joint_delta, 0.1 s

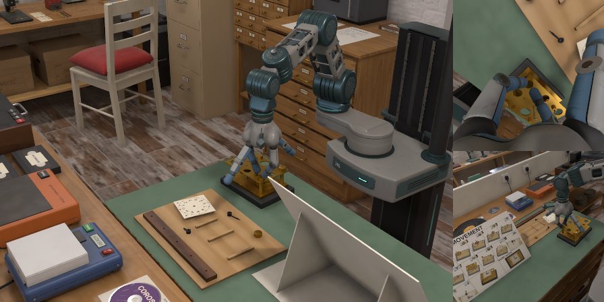R joints 85 -105 26 88 0 66 103, 473 -18 928, 0 0 -100, 12 -99 0, 12, tips 0 -16 158, 124 0 138, 0 15 157, -123 0 139. Torso joints 545. Base. Camera 1292 1094 1725, -47 -75 -47, -84 54 -1

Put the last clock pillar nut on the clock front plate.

R496503497497500506486501t500500500i501500500m500501500r499500500 B500500500
